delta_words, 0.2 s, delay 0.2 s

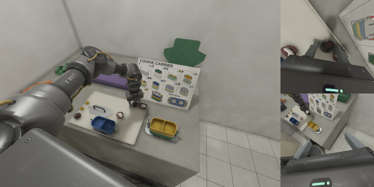R 447 284 133, -31 71 64, 90 0 43, 110. L -39 684 544, 0 100 0, 95 0 32, 58. Base. Camera 710, 0 73 69, 100 0 0

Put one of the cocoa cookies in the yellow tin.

R right 0 L away 1 close 5 B500500500
